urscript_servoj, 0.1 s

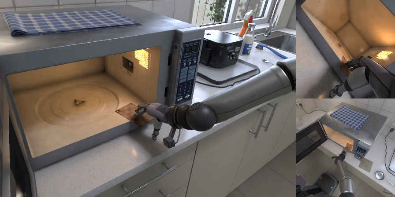R joints 117 52 39 118 9 41 -71, 560 -133 47, 42 8 -90, 89 16 43, 76, tips 13 -4 105, 18 84 106, 4 86 106, -10 83 102. Torso joints 791. Camera 139 194 472, 67 -52 -52, -59 -81 5
servoj([2.0505, 0.9074, 0.6877, 2.0618, 0.1545, 0.7206, -1.2473])
rq_move(13)
set_thumb([0.013, -0.004, 0.105])
set_index([0.018, 0.084, 0.106])
set_middle([0.004, 0.086, 0.106])
set_ring([-0.010, 0.083, 0.102])
set_torso([0.791])

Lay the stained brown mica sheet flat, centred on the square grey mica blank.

servoj([1.9934, 0.9328, 0.7232, 2.0602, 0.0465, 0.7489, -1.2053])
rq_move(29)
set_thumb([0.013, -0.002, 0.105])
set_index([0.018, 0.081, 0.105])
set_middle([0.004, 0.082, 0.106])
set_ring([-0.010, 0.080, 0.102])
